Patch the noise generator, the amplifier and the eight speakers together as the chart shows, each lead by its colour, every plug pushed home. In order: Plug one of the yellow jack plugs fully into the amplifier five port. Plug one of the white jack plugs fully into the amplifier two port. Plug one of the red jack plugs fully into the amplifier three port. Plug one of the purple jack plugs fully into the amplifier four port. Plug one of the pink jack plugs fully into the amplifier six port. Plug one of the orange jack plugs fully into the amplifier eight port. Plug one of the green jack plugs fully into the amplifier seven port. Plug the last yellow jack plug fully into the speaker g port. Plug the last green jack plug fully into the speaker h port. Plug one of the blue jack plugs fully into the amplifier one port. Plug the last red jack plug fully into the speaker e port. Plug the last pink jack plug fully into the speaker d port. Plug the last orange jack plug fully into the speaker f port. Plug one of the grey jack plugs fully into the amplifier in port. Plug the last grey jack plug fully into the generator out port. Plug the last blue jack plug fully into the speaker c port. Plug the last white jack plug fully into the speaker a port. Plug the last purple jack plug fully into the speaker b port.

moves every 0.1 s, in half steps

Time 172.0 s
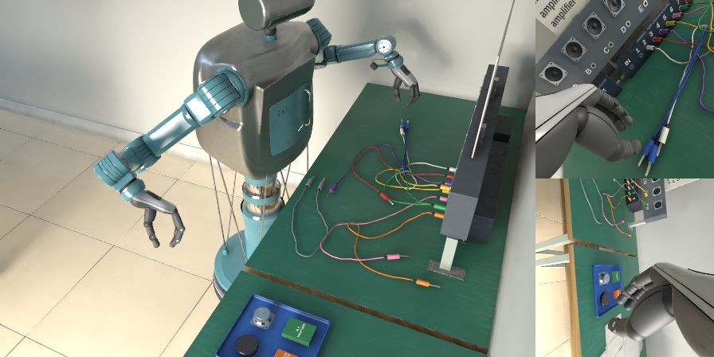C538 R426723472504585448600500508025t515527624i521567625m504567625e395713555 L621745675500600500421500561025t515473624i521434625m504433625e540715712

B501487441
B501490450
B501492461
B500494473
B500497486
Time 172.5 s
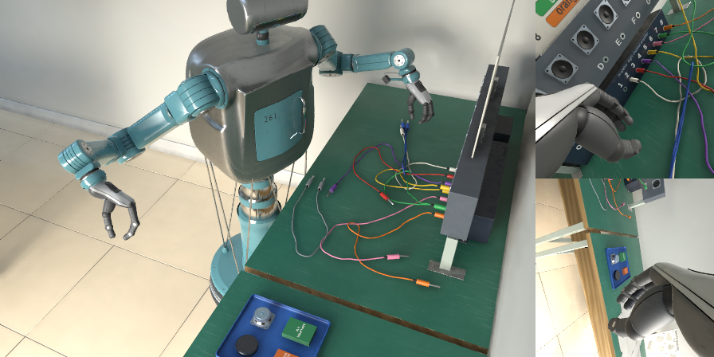C538 R394723481493585448599500488025t515527624i521567625m504567625e382713567 L626746641500600500435500576025t515473624i521434625m504433625e553715696

hold
hold
hold
hold
L499500502500498500500
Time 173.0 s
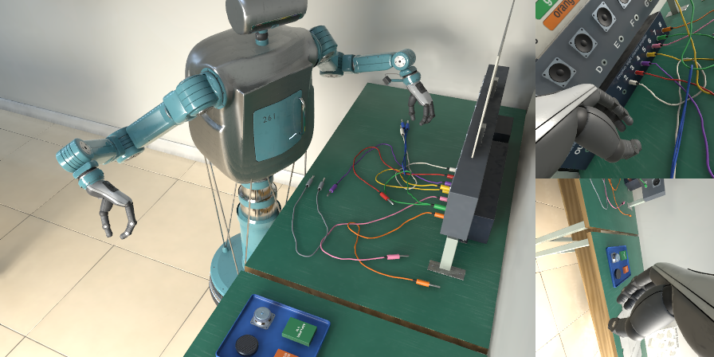C538 R394723482493585448599501487025t515527624i521567625m504567625e382713568 L626746640500600500436500576025t515473624i521434625m504433625e553715695

L501506520501490498500
L504510542501480498500
L505516568501466496500
L507524590501456496500
L508528605502448494500
